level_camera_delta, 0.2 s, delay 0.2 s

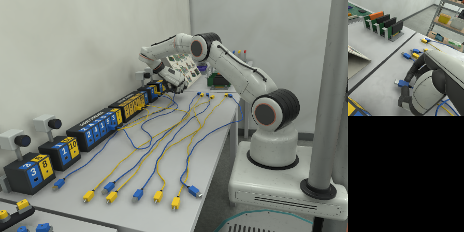R -25 404 1417, -5 92 38, 99 10 -11, 1, tips 25 50 154, 26 82 157, 9 63 90, -14 59 81, -31 59 73. Base. Camera 429, -3 36 93, 100 8 0

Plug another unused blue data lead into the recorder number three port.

R488465476499470499499t501508497i501491496m500502499r499502499l501500500 B500500500
